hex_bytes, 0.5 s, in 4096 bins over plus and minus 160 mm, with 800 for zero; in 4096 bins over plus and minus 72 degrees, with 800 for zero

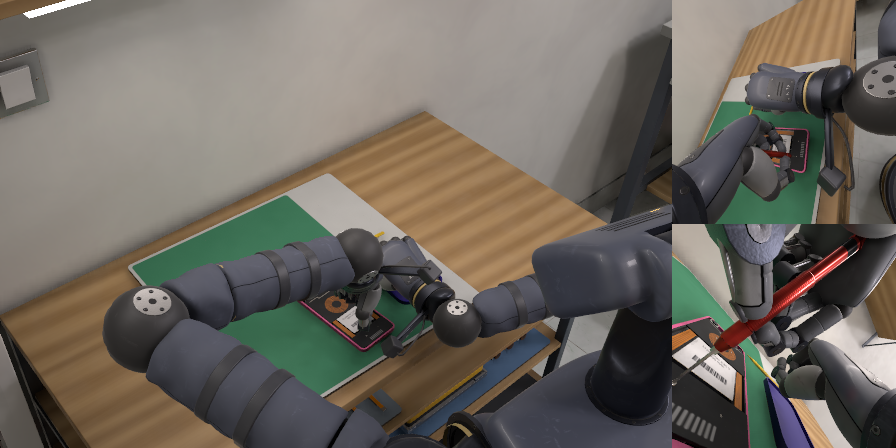R 88 960 992, -26 64 73, -52 -73 45, 0, tips 35 65 102, 21 42 64, 5 40 64, -10 38 59, -22 38 55. L 67 946 845, -3 99 -16, -14 -16 -98, 0, tips 18 -37 106, 19 -57 108, 6 -45 62, -10 -43 56, -22 -42 51. Base. Camera 1796, 2 66 75, 100 -2 0

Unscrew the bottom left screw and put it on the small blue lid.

800800800800800800FFF8008008008008008008008008008008008008008008008037FB7FE8048087E7FFF800800800800800800800800800800800800800800800800800800
